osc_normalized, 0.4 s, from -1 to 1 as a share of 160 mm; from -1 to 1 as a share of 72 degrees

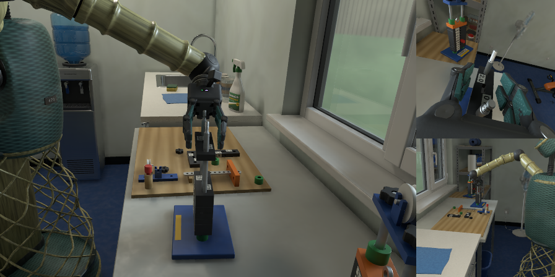R 901 -345 257, 27 -81 -52, -95 -32 1, 58. Base. Camera 1065 -972 494, -23 91 -35, 97 26 4

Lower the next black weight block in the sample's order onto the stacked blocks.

[-0.002, 0.002, 0.006, 0.002, 0.001, 0.000, 0.50, 0.000, 0.000, 0.000]
